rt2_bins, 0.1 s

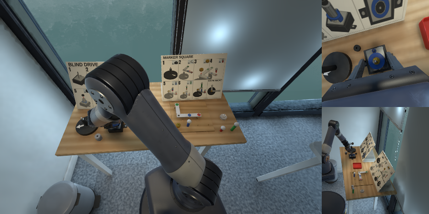R 475 295 71, 49 -8 -87, -18 -98 -1, 65. Head -14 52. Camera 14 137 719, 60 -15 -79, -24 -97 0

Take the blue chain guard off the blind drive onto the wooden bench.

0 128 128 123 128 128 128 104 128 128
